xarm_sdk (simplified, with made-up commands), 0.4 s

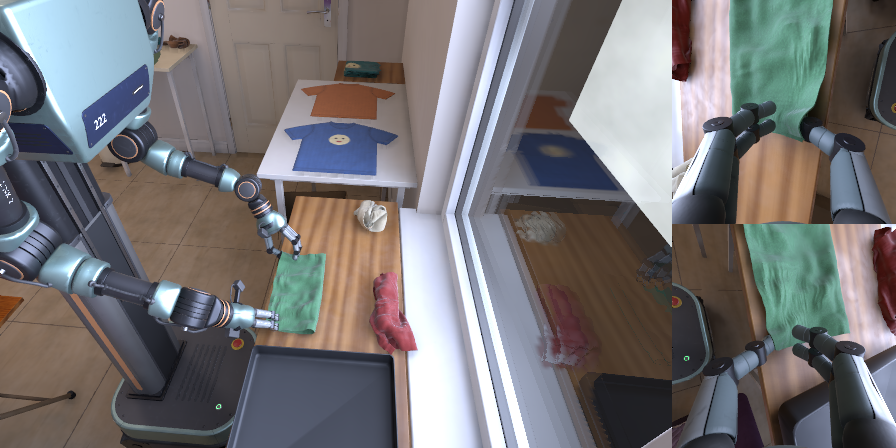R 363 -105 24, 48 41 -78, 87 -15 46, 16, tips 0 -17 145, 12 17 147, -12 17 147. L 380 134 24, 49 -29 -82, -86 -4 -51, 16, tips 0 16 145, 12 -17 147, -12 -17 147. Base. Camera 569 -644 846, -5 75 -66, 100 8 1
right.set_servo_cartesian([362.5, -105.1, 23.7, 149.3, -25.1, 94.7])
right.set_gripper_position(110)
right.move_thumb(0.0, -16.6, 145.2)
right.move_index(11.5, 16.8, 146.7)
right.move_middle(-11.5, 16.8, 146.8)
left.set_servo_cartesian([380.1, 134.4, 23.7, -148.3, -15.8, -97.0])
left.set_gripper_position(105)
left.move_thumb(0.0, 15.9, 144.8)
left.move_index(11.5, -16.6, 146.6)
left.move_middle(-11.5, -16.8, 146.7)
base.move(0.0, 0.0, 0.0)

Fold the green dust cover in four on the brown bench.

right.set_servo_cartesian([362.9, -105.3, 25.7, 149.4, -25.1, 94.7])
right.set_gripper_position(118)
right.move_thumb(0.0, -19.2, 146.1)
right.move_index(11.5, 16.4, 146.8)
right.move_middle(-11.5, 15.8, 147.0)
left.set_servo_cartesian([380.6, 134.5, 25.2, -148.4, -15.8, -97.0])
left.set_gripper_position(130)
left.move_thumb(0.0, 20.6, 146.8)
left.move_index(11.5, -16.6, 146.9)
left.move_middle(-11.5, -16.7, 146.9)
